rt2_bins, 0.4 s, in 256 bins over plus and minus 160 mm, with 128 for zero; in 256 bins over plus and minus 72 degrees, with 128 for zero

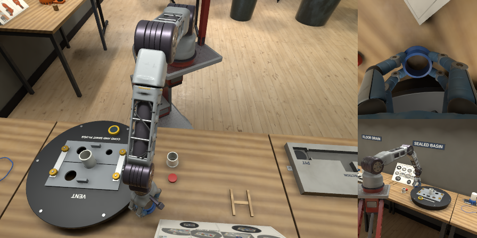R 689 -455 33, 1 -1 -100, 35 -94 1, 40, tips 19 -28 146, 18 28 146, -18 29 146, -18 -28 146. Base. Camera 968 -509 836, -55 36 -75, 52 85 3

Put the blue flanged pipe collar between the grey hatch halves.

0 123 126 187 129 128 127 204 128 128 128 128 128 128 128 128 128 128 128 128 128 128 128
